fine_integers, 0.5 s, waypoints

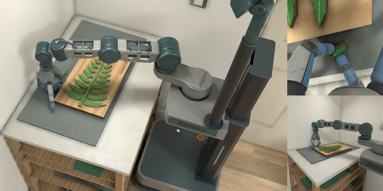R 741 177 28, 0 0 -100, 87 49 0, 12, tips 0 -15 157, 124 0 138, 0 16 157, -124 0 138. Base. Camera 91 1109 1491, 11 -58 -81, -95 -29 8
74101,17676,2836,-15817,-27133,4,1249,0,-1520,15746,12392,0,13791,0,1629,15710,-12393,0,13790,0,0,0

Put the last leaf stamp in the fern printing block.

74099,17665,2910,-15818,-27133,4,0,0,-1132,15677,12035,0,14147,0,1159,15618,-12037,0,14146,0,0,1
